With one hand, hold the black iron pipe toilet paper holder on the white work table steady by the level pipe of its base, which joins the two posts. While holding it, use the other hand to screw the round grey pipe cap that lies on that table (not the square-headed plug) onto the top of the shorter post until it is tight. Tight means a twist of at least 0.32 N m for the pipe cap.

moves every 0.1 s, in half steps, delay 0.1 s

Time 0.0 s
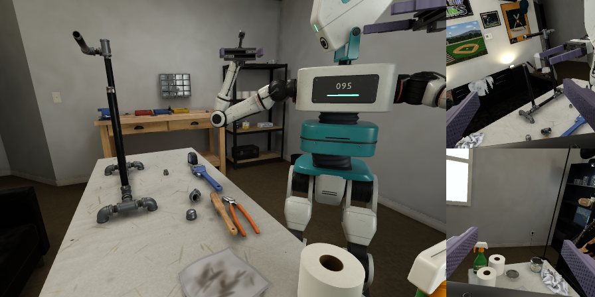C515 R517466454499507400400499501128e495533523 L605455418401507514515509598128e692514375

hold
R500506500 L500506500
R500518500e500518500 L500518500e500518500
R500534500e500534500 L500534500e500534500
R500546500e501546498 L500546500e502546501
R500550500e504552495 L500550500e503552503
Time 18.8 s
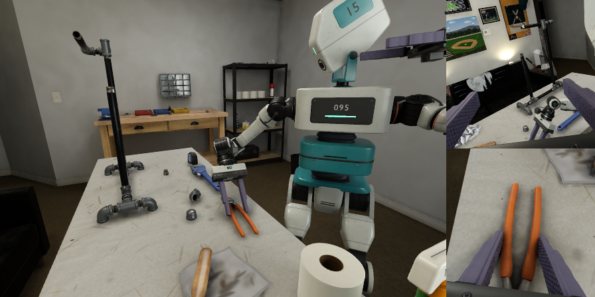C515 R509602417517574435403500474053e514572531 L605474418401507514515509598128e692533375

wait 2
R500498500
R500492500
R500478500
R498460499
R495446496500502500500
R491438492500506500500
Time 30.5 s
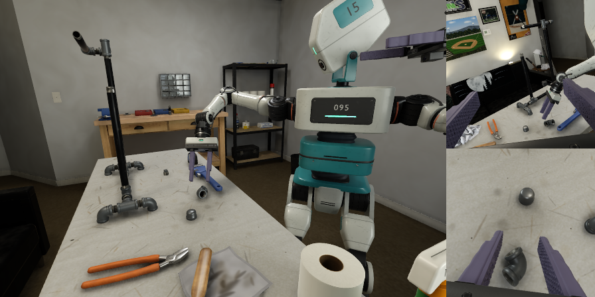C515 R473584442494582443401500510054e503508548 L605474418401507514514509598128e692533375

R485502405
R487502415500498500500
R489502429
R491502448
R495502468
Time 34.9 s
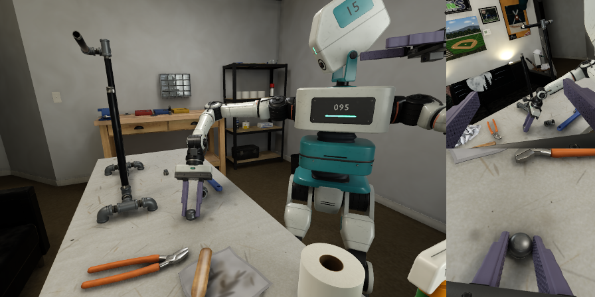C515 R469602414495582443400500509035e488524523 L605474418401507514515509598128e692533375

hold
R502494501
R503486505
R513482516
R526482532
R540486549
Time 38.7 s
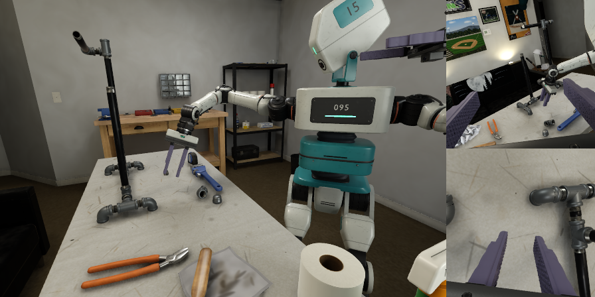C515 R437581459466590471409461485040e499506542 L605474418401507514514509599128e692533375

R381498529523492529500
R382496530523490529500
R395498528521492525500
R410498522516494521500
R436496515512494517500
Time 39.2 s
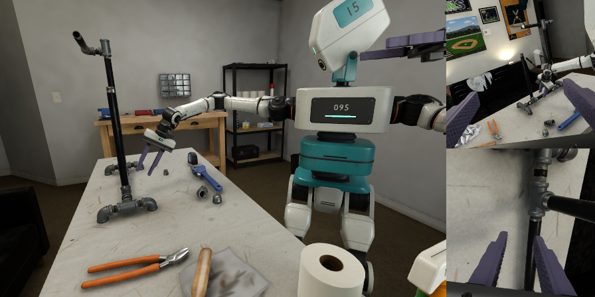C515 R408581467448584485421446469040e492514533 L605474418401507514514509599128e692533375

R458496510508496512500
R479498504
hold
hold
R500500500
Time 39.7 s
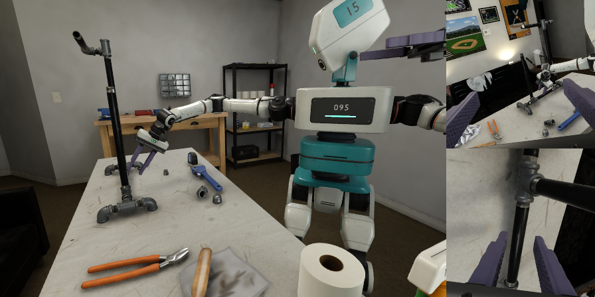C515 R402580469444582487425444466040e491516531 L605474418401507514514509598128e692533375

hold
R494510498
R487520497
R479536494
R471546492
R466554491
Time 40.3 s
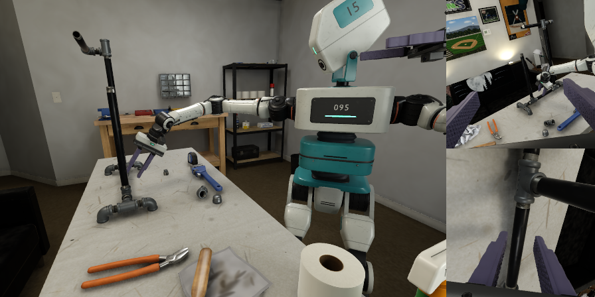C515 R399586468444582487425444466040e489520527 L605474418401507514515509598128e692533375

R465554492
R471544494
R479532494500500503460
R487518497
R491510498
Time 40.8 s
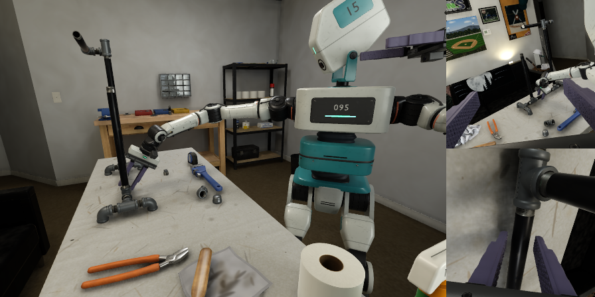C515 R391598466444582487425443466040e487528519 L605474418401507514514509599128e692533375

R496504499500500500500
hold
hold
hold
hold
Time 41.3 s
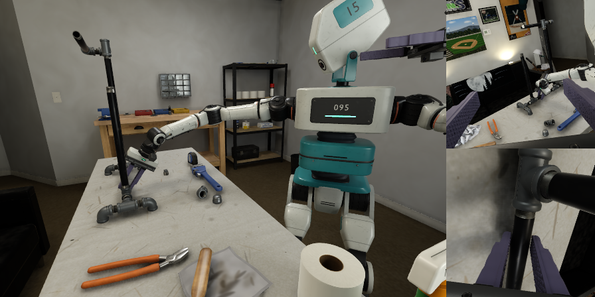C515 R391599466444582487425444465026e487528519 L605474418401507514514509598128e692533375

hold
R505498504500498500500
R510498510500496500500
R519498518500494500500
R530498527500490500500
R540498533503488500500
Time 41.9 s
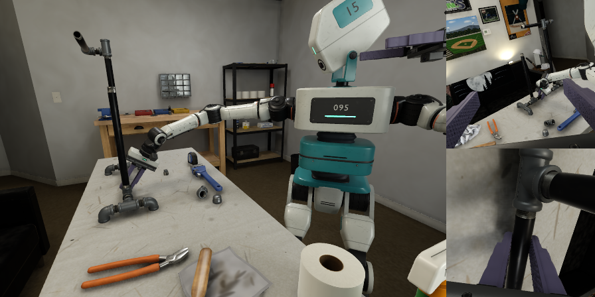C515 R392599467444582485426443464026e488525523 L605474417401507514515509598128e692533375

R547498534503488500500
R554498529503486500500
R556498517501488498500
R557498497501490498500
R556498479498492499500
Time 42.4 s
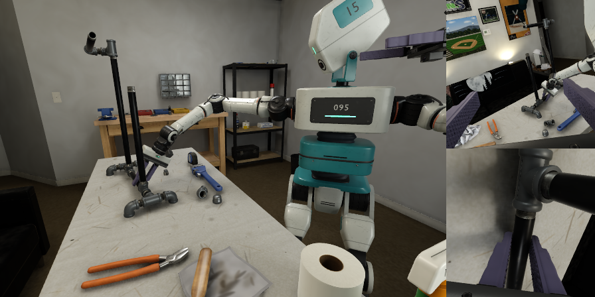C515 R405599473447582478433443452026e493512533 L605474418401507514515509598128e692533375

R558498454496494499500
R558498439495494496500
R557498430495492496500
R557498428495490496500
R555498429494490498500
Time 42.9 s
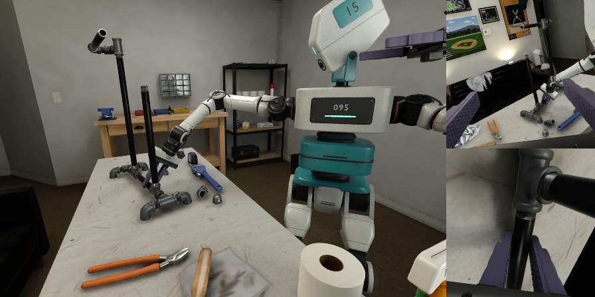C515 R417599464447582478435444449026e493512533 L605474418401507514515509598128e692533375

R552498434494488498500
R544498446
R536498452
R530498460496492499500
R524498468
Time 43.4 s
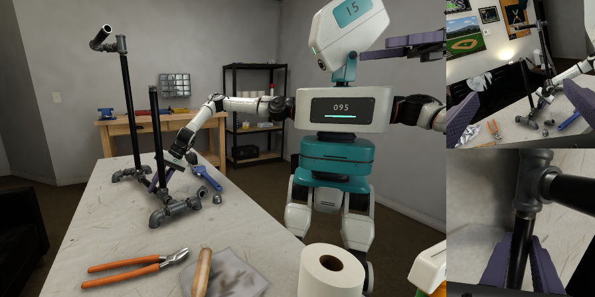C515 R425599454448582476436444447026e492514532 L605474418401507514515509598128e692533375

R517498476
hold
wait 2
R512498482
R519498477496492499500
R527498468
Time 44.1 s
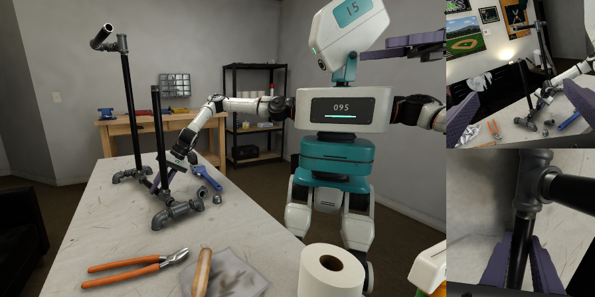C515 R428599451449582475436444447026e491515531 L605474418401507514515509598128e692533375

R538498456496490499500
R547498448
R550498445496488499500
R557498443
R564498441
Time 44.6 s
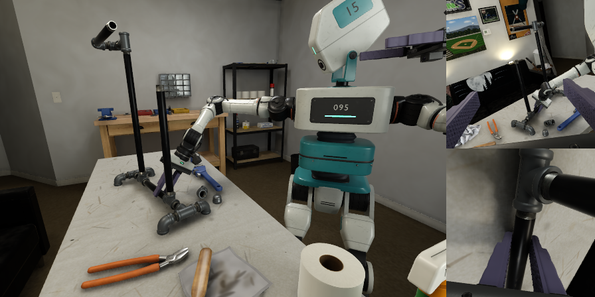C515 R435599444449582474437444446026e490519528 L605474418401507514515509598128e692533375

R570498446
R571498455
R573498464
R577498472
R580498478
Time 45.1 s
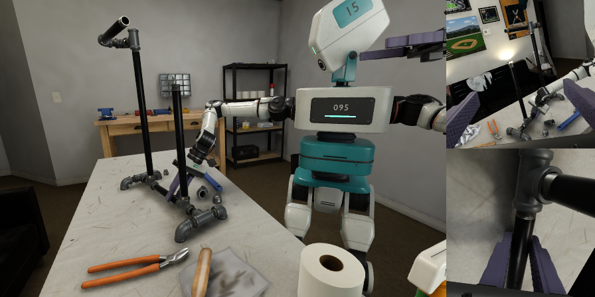C515 R450599435449582473439444444026e488523525 L605474418401507514515509598128e692533375

R581498483
R581498483495496496500
R581500481497494495500
R578500474497492495500
R576500467497490495500
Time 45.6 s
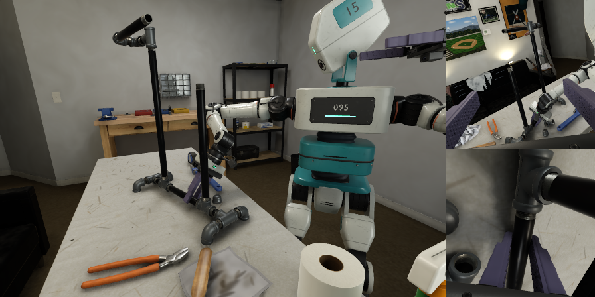C515 R468599432449581472441443442026e488527522 L605474418401507514515509598128e692533375

R573500459497488495500e494524467
R570500449497488495500e493530458
R565500442497488495500e497540451
R562500437495488496500
R552498439
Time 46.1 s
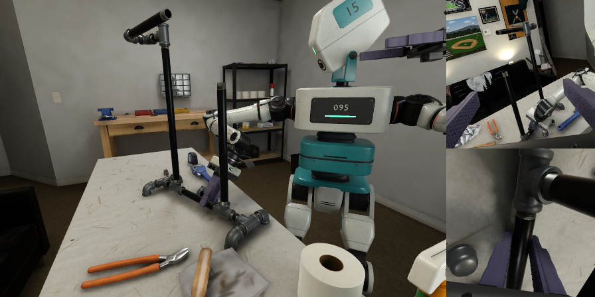C515 R483599422452582470443444440026e486537509 L605474418401507514515509598128e692533375

R545498441497490497500
R537498448
R530498454
R524498465496492499500
R518498471
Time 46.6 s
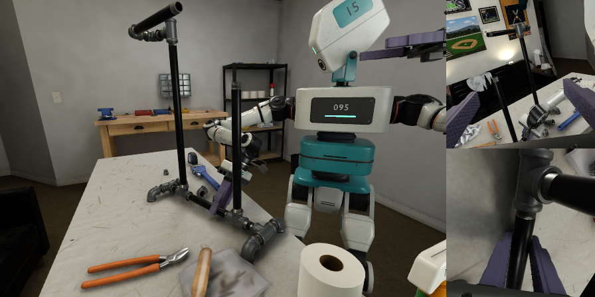C515 R490599411452582469443444439026e488544498 L605474418401507514514509598128e693533375

hold
hold
hold
hold
R505500494497496500520 L496506499498502499480
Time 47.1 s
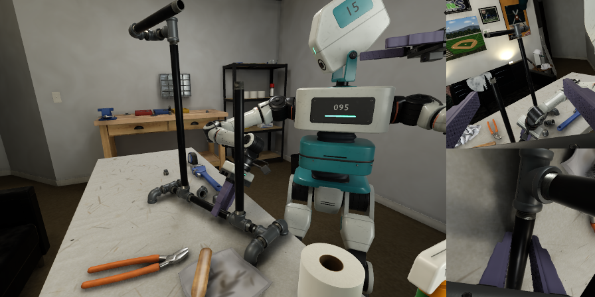C515 R491599410453582469443444439026e488545497 L605474418401507514514509598128e693533375

R501500498500500500500 L488514498495502496460
R500500500 L481524498492502494500
R500498500 L474534500488504493460
R503492503 L466546501486508491460
R506484505 L456556500483508489460
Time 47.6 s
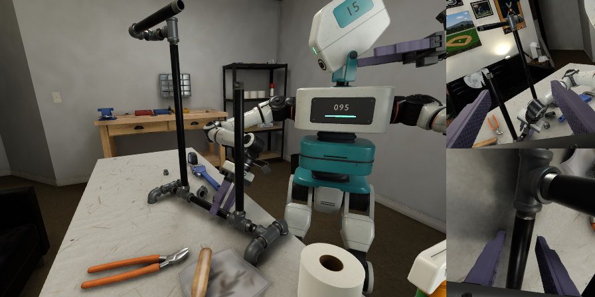C515 R492598410453582469443445439046e488545497 L599482418402514517519517597073e689536374

R510472510 L449564499479508485473
R512462517498502499508 L442574499476510483484
R500460528495506493500 L434582498474512481500
R485468540493512486500 L432590498471512482500
R474482551490518481500 L432592498468510482500e453514498
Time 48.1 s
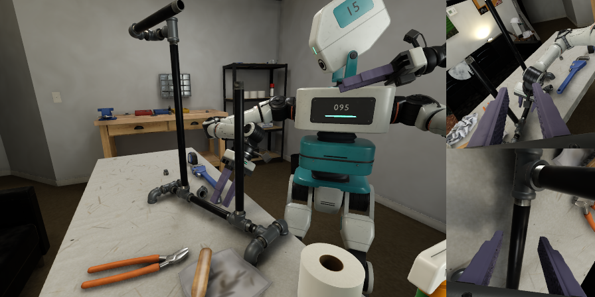C515 R493590415454583468439445443054e487541500 L584500417407531521532533589037e682539374

R469492557485524475500 L433594494470508483500
R474496557481528466500 L434594492471506484500
R486496555476530463500 L437594492470504486500
R499494551475532461500 L437594492469502490500
R509492549475532458500 L437596492471500492500
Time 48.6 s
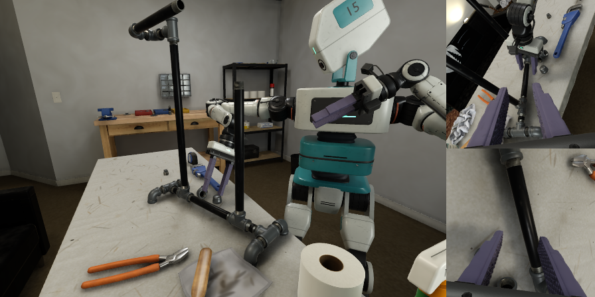C515 R487588432473588461412461474054e491515531 L564529416415551515544553572037e668544374

R513490547475532458500e554416576 L439596489471496494500
R512490546475532458500 L440594487470496496500
R510490539476530463500 L445588488471496497500
R507492532478524469500 L449582489476496498500
R507494524484516479500 L456572490478496498500
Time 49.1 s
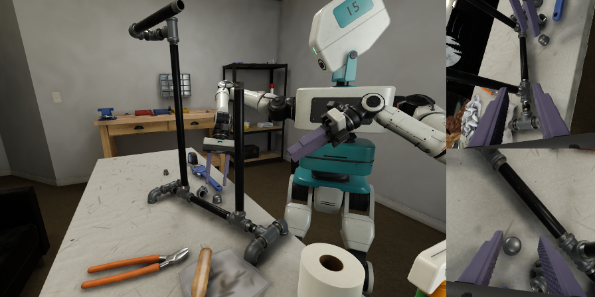C515 R490585443489585448401491505054e503499545 L549552414417556500545568558037e661550377

R504496514491510485500 L462560492481496498500
R503498505498506493500 L469548493486496499500
L477538494487498500500
L484528497490498500500
L488518498
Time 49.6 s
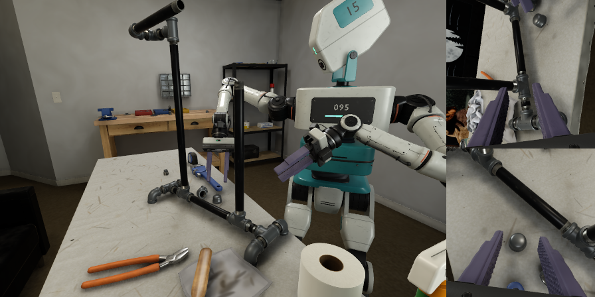C515 R491584445493582443401500513054e509495550 L540567412418556488545576548037e654557382

L494508498498500499500
hold
hold
R498508499 L500500500
R499516494
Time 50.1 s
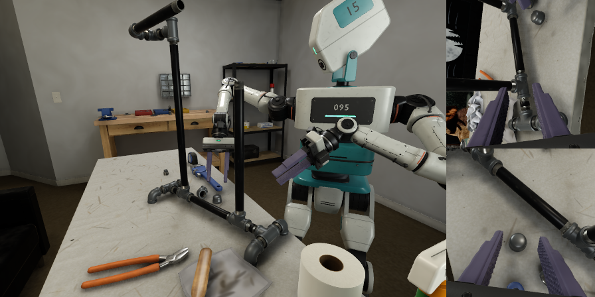C515 R491585445493582443401500513054e508496549 L539568412418556488545576547037e654557382

R500528490
R499538486
R499542486
R499542486
R499536489
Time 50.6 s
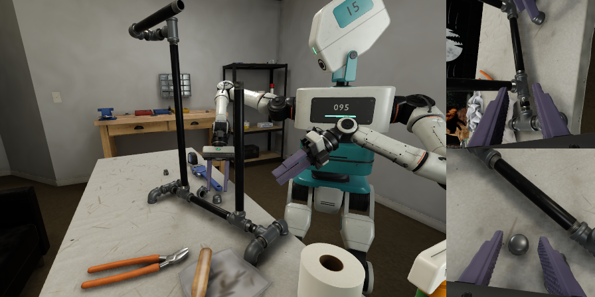C515 R491595442493582443401500512054e502501544 L539568412418556488545576547037e654557382

R499532494
R501524496
R500518497500500500460
R498512496500500500460
R498508499500500500460
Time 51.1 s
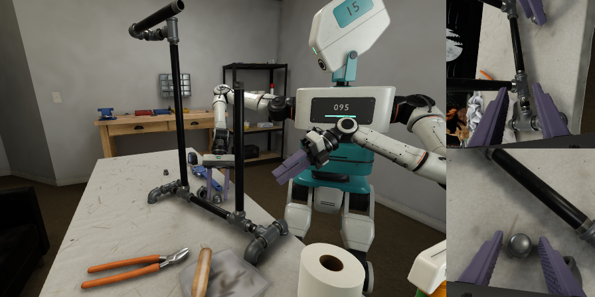C515 R491601441493582443401500512054e499505542 L539568412418556488545576547037e654557382

R500504500
R500500500500500500460
R500500500500500500490
R500500500500500500490
R500500500500500500490
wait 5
R500494500 L490508500
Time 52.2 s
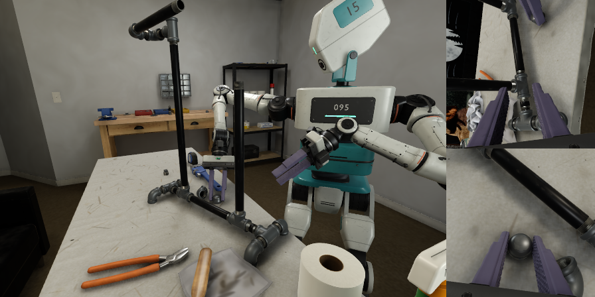C515 R490602440493582443401500512035e499505541 L539568412418556488545576547037e654557382

R500484500 L477516497
R500464500 L459528493
R501442498 L442538492
R502422494497500500500 L431548490
R506406487e527482527 L422554488
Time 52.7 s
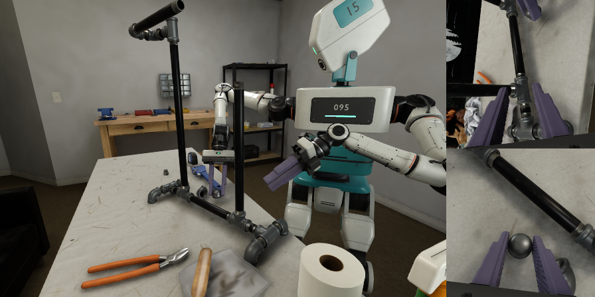C515 R491592440493582443401500513035e503500545 L529575411418556488545576547037e646559386

R511396478496500499500 L422554488
R514394467494500501500 L425552488
R516394459492502501500 L429548489
R521394452492502501500 L434546490
R521394450492500501500 L441540490
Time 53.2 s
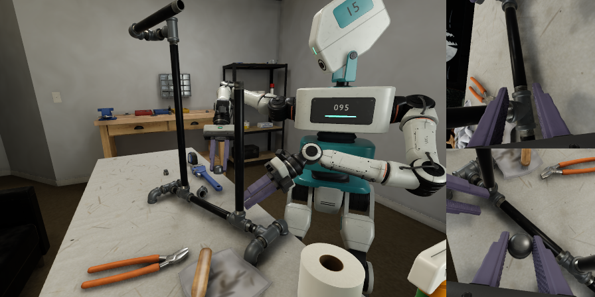C515 R494563432491579439401500514035e504501547 L508590407418556488545576547037e633561394

R519394451490500500500 L451534491
R519394451489502501500 L464524494
R522394451490500502500 L476516498499500502463
R517404460 L486510499
R511416470497498500500e442596362 L491506498e496500505
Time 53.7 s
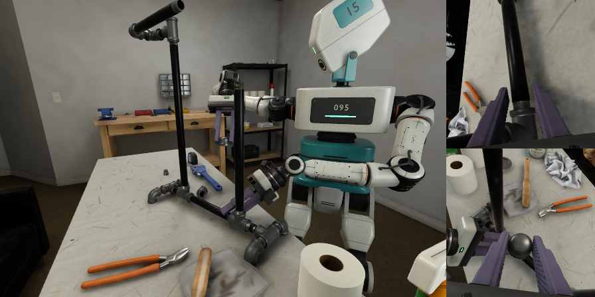C515 R500534419490574434401499514035e489517527 L497597406418556488545576547037e626561399

R512418473498496499500e463556356
R517402476504492501500e477510339 L502504501
R521394478509488502500
R521390481510486503500e508432377 Le498500499
R518394484510486500500e515410425
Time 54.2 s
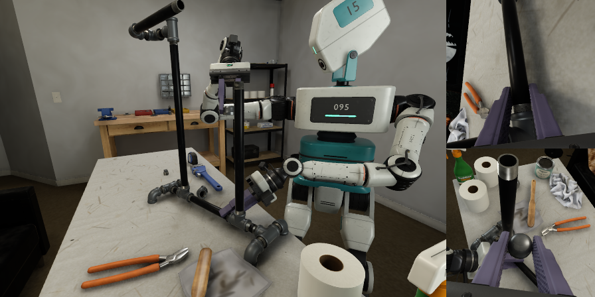C515 R504508413496577436400500506035e484516488 L496597406418555488544576547026e626560399

R516404487510486500500e519400467
R512418492507488501500e520408491
R508440494503492500500e517434501
R504462495500496500500e512460505
R501482498e506482502
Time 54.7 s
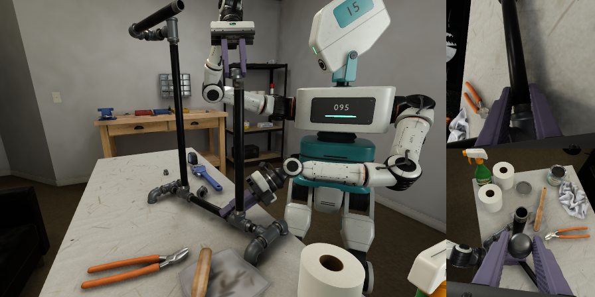C515 R508487410503582443400500495035e489495483 L496597406418555487544576547026e626560399

R501496498500500500500e502496501
hold
hold
R499500494
R501500486e503494500
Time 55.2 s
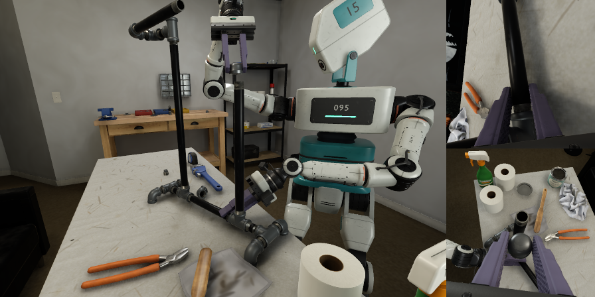C515 R508486409503582443400500495035e490495483 L496597406418555487544577547026e626560399

R502502473e504488501
R502504463e505486497
R503506456e508486491
R502506453e509484492
R502508460e507486495
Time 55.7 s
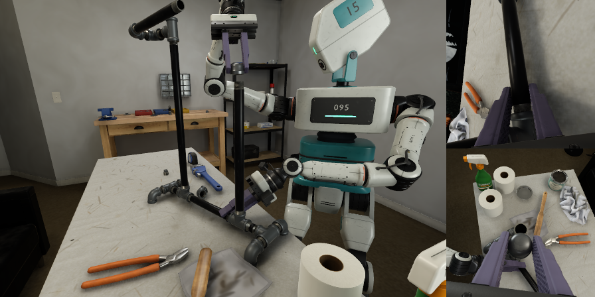C515 R509487400503582443400500495035e492491481 L496597406418555487544577547026e626560399

R501512470e503496497
R500514482
R500514490
R500512497
R500510500
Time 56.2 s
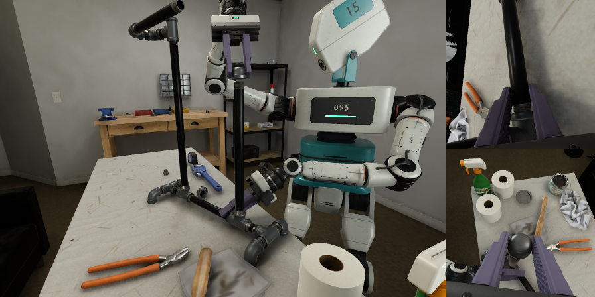C515 R509490394503582443400500495035e492491480 L496597406418555487544577547026e626560399

R499506502
R499504502
hold
hold
R497502500500510500500
R497502500500520500500
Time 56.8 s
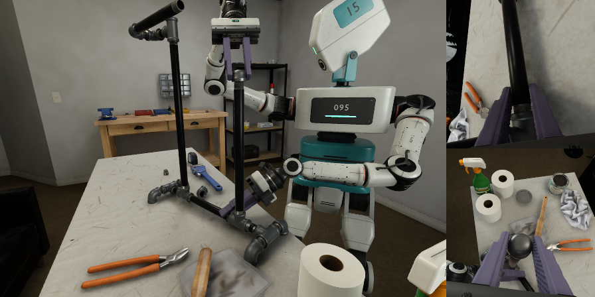C515 R509491394502582443400500496035e491491481 L496597406418555487544577547026e626560399

R497502500500528500500
R497502500500534500500
R497502500500538500500
R497502500500540500500e513476497
R497502500500538500500e514470501
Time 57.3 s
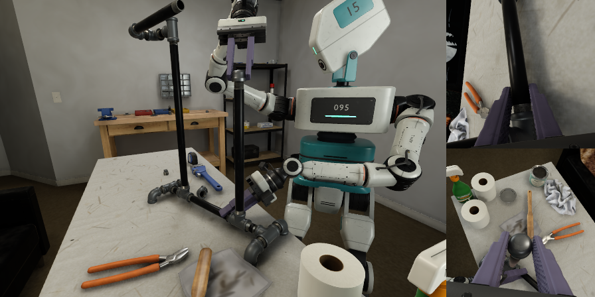C515 R508491394485582445404500526035e494487480 L496597406418555487544577547026e626560399

R497502500500538500500e517466504
R497502500500538500500e522462505
R499502502500538500500e525458505
R499502502500536500500e529456503
R499502502500536500500e531460497
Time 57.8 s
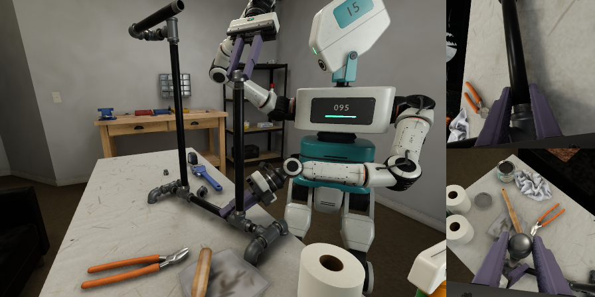C515 R508491394467582453417500556035e499478480 L496597406418555487544577547026e626560399

R499502502500538500500e533462494
R499502502500538500500e536460494
R499502502500532500500e535464495
R499502502500524500500
R500498500
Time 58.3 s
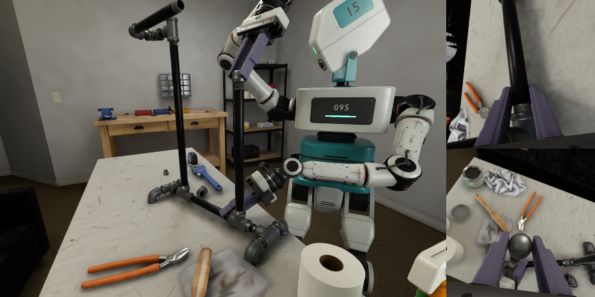C515 R507491395452582467443500582035e509467478 L496597406418555487544577547026e626560399

R500496500
R500492500498500499500
R500490500
hold
hold
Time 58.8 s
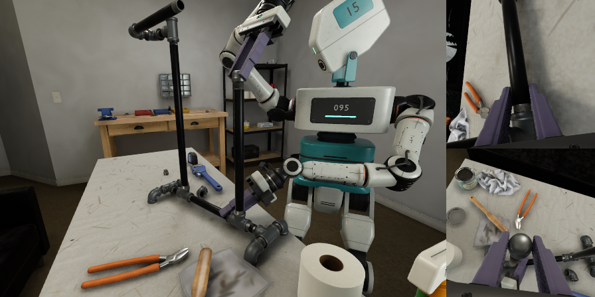C515 R507491395452582469446500584035e509467477 L496597406418555487544577547026e626560399

R500494500499500502519
R500498500
R500500500
R500500500501500498500
R500508500508500491500
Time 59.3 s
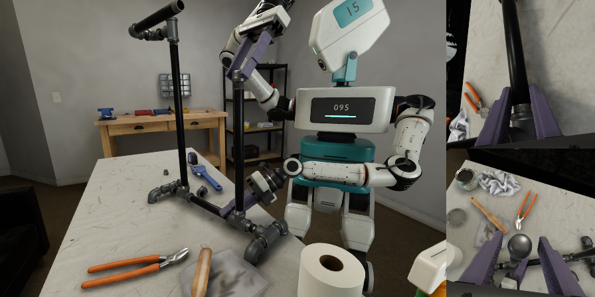C515 R507491395452582469446500584054e509466478 L496597406418555487544577547026e626560399

R498514499512500482500e510496490
R498514499515500476500e516492487
R500514500518500471500e518492478
R500518500520500470500e518496471
R503518500520500470500e519498467
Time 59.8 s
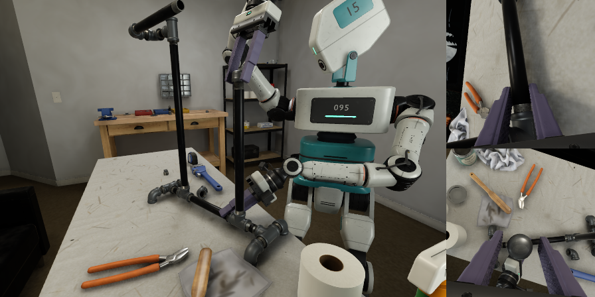C515 R507494395471594481446500584054e512465474 L496597406418555487544577547026e626560399

R505516504520500470500e520502462
R506514505518500471500e516510459
R506514505517500476500e516510461
R506512502514496480492e525498469
R503504503508476491500e520492485
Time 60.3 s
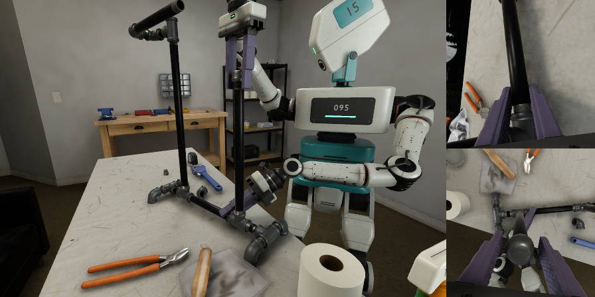C515 R509499396499600499445500583054e519466462 L496597406418555487544577547026e626560399

R502500501503450497500
R499500502500422500500e501498498
R498502499500402500500
R498500499500392500500e502498501
R498500499500390500500
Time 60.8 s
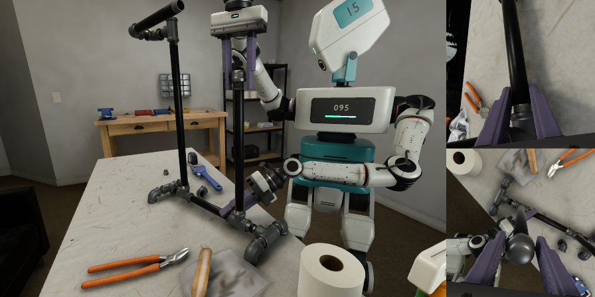C515 R509499396500600500403500522046e520466461 L496597406418555487544577547026e626560399

R500500500499392502500e500498503
R500502500500392500500
R500500500500390500500e502500501
R498500499500390500500
R500498500500392500500e502498501
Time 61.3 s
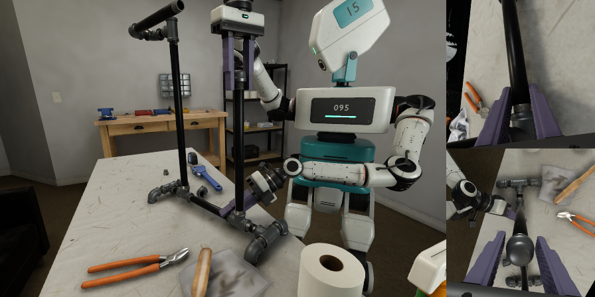C515 R509499396500600500424500435046e520466462 L496597406418555487544577547026e626560399

R500500500500392500500
R500500500500390500500e502498501
R499502502500390500500
R500500500500392500500e502500501
R500500500500392500500
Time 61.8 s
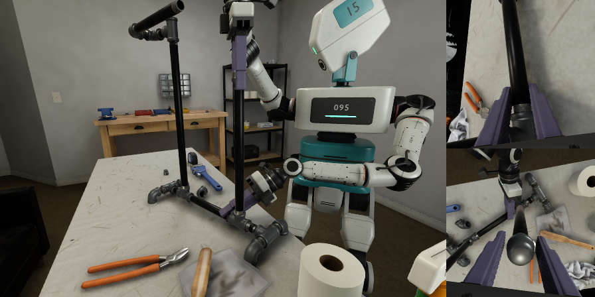C515 R509499396500600500528500404046e519466462 L496597406418555487544577547026e626560399

R501500498500390500500e504498498
R500502500500394500460
R500500500500412500460e503498500
R497500500502436501460
R500498500500466500500
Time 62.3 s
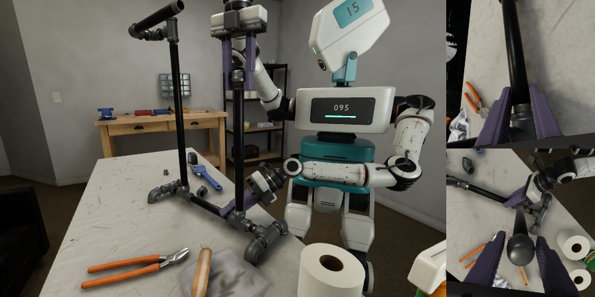C515 R509499396500600500591500459041e520466461 L496597406418555487544577547026e626560399

R500500500500488500460
hold
hold
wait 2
R500500500500526500500
R500500500500556500500
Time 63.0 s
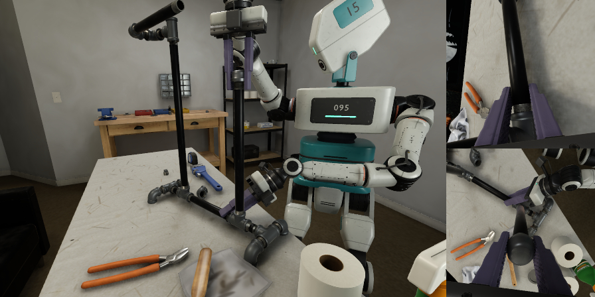C515 R509499396500600500592500462035e520466461 L496597406418555487544577547026e626560399

R500500500500582500500
R500500500500600500500e509488505
R500500500500606500500
R500500500500608500500
R500500500500610500500
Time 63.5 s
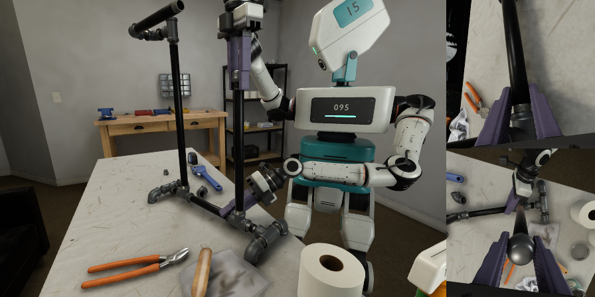C515 R509499396500600500531500405035e522464462 L496597406418555487544577547026e626560399

R500500500500610500500
R500500500500608500500
R500500500500608500500e498502499
R500500500500610500500
R500500500500610500500e498502499
